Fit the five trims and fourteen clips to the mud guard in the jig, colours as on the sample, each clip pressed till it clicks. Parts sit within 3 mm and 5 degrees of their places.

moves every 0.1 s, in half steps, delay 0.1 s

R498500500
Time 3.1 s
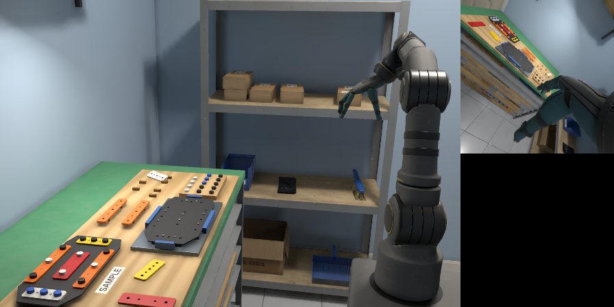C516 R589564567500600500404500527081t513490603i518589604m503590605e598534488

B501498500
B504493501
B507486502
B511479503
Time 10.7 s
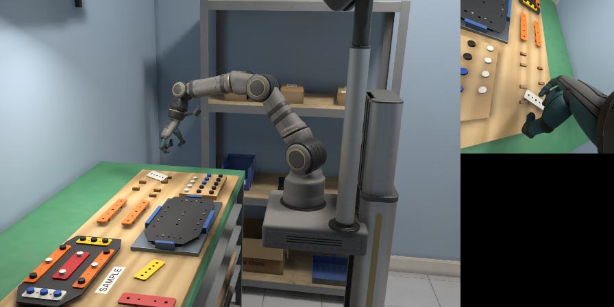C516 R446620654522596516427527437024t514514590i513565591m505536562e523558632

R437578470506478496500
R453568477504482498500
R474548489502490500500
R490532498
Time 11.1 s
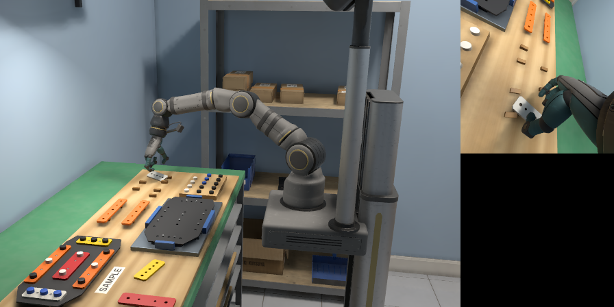C516 R434634649522595522438531428024t514514590i513565591m505536562e510572632

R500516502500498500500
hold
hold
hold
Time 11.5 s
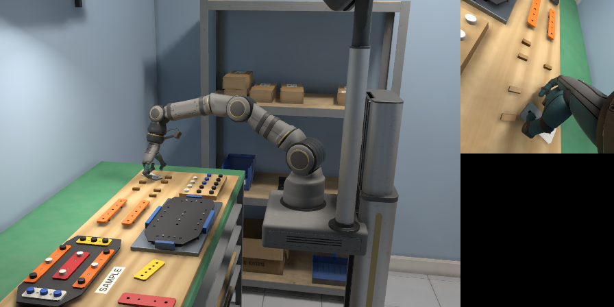C516 R433638648521595523439531427024t514514590i513565591m505536562e509574632

hold
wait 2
R500484502
R498470502500500502500
R490466510492502508500
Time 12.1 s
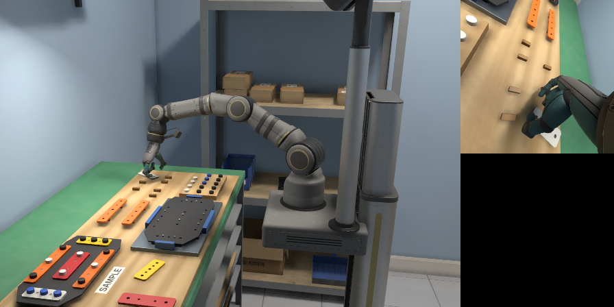C516 R433637649521595523439531427024t514514590i513565591m505536562e509574632

R483476519481502517500
R477494527473502525500
R475508529471502527500
R479518525475502525500
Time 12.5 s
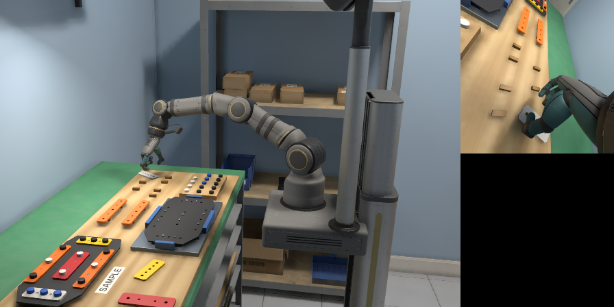C516 R429634651511599511436516425024t514514590i513565591m505536562e510576636

R485524519481502521500
R492522510
R496518504
R498510500498500502500
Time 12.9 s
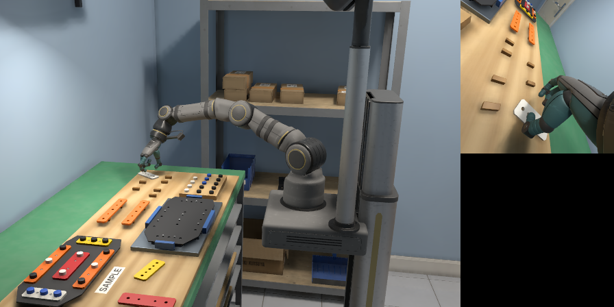C516 R426638654500600501434500425024t514514590i513565591m505536562e511581641

R500506500
hold
hold
hold
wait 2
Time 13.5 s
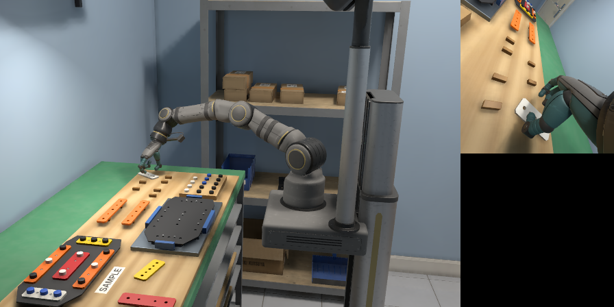C516 R426639654499600500434500425024t514514590i513565591m505536562e511582642

hold
R500506508500500498500
R500512514
R500520512498502498500
R500522506
R500518504
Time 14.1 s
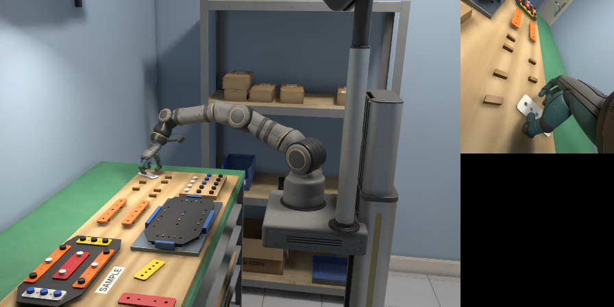C516 R426641656500600500434500425024t514514590i513565591m505536562e510585642

R500514502
hold
R500504500
hold
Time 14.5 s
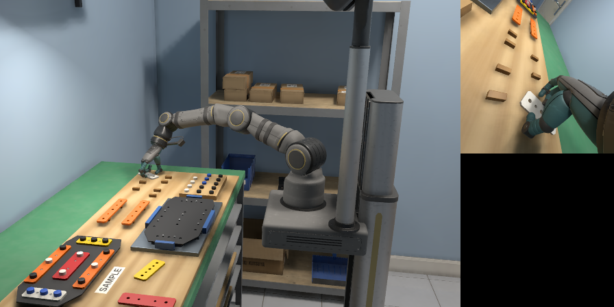C516 R426644656500600499434500425024t514514590i513565591m505536562e510586643

Rt500505500i500495500
hold
Ri500495500
Ri500495500
